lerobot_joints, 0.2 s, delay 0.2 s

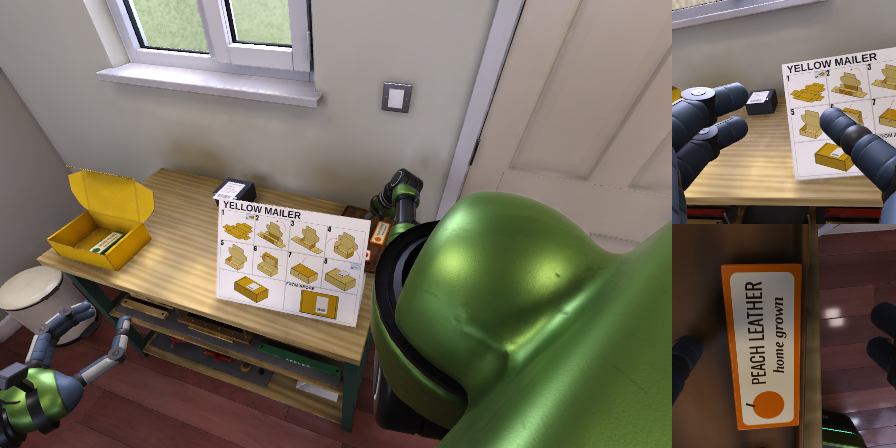R joints 62 46 48 33 -81 92, 440 -806 33, -4 -20 -98, -93 -36 11, 105, tips 0 -61 146, 12 61 147, -12 61 147. L joints -5 15 116 87 -100 27, 542 -47 336, 47 -88 2, -85 -46 -26, 45, tips 0 32 146, 12 -30 147, -12 -30 147. Torso joints 529. Base. Head -52 42. Camera 85 -69 782, 46 -58 -67, -79 -62 0
{"right_j1.pos": 61.8, "right_j2.pos": 45.6, "right_j3.pos": 48.3, "right_j4.pos": 32.6, "right_j5.pos": -81.4, "right_j6.pos": 91.6, "right_grip.pos": 83, "right_thumb_x.pos": 0.0, "right_thumb_y.pos": -61.3, "right_thumb_z.pos": 145.6, "right_index_x.pos": 11.5, "right_index_y.pos": 60.6, "right_index_z.pos": 146.8, "right_middle_x.pos": -11.5, "right_middle_y.pos": 60.6, "right_middle_z.pos": 146.5, "left_j1.pos": -4.9, "left_j2.pos": 14.7, "left_j3.pos": 115.7, "left_j4.pos": 87.2, "left_j5.pos": -100.2, "left_j6.pos": 27.4, "left_grip.pos": 36, "left_thumb_x.pos": 0.0, "left_thumb_y.pos": 31.6, "left_thumb_z.pos": 145.5, "left_index_x.pos": 11.5, "left_index_y.pos": -30.2, "left_index_z.pos": 146.6, "left_middle_x.pos": -11.5, "left_middle_y.pos": -30.4, "left_middle_z.pos": 146.7, "t1.pos": 529.0, "forward.pos": 0.0, "left.pos": 0.0, "turn_left.pos": 0.0, "pan.pos": -52.0, "tilt.pos": 42.0}

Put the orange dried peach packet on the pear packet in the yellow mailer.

{"right_j1.pos": 58.3, "right_j2.pos": 47.3, "right_j3.pos": 44.2, "right_j4.pos": 32.2, "right_j5.pos": -77.5, "right_j6.pos": 93.3, "right_grip.pos": 83, "right_thumb_x.pos": 0.0, "right_thumb_y.pos": -61.1, "right_thumb_z.pos": 145.5, "right_index_x.pos": 11.5, "right_index_y.pos": 60.3, "right_index_z.pos": 146.9, "right_middle_x.pos": -11.5, "right_middle_y.pos": 61.0, "right_middle_z.pos": 146.4, "left_j1.pos": -5.0, "left_j2.pos": 14.6, "left_j3.pos": 115.8, "left_j4.pos": 87.2, "left_j5.pos": -100.2, "left_j6.pos": 27.4, "left_grip.pos": 36, "left_thumb_x.pos": 0.0, "left_thumb_y.pos": 32.0, "left_thumb_z.pos": 145.1, "left_index_x.pos": 11.5, "left_index_y.pos": -30.5, "left_index_z.pos": 147.0, "left_middle_x.pos": -11.5, "left_middle_y.pos": -30.6, "left_middle_z.pos": 146.9, "t1.pos": 528.9, "forward.pos": 0.0, "left.pos": 0.0, "turn_left.pos": 0.0, "pan.pos": -52.0, "tilt.pos": 42.0}
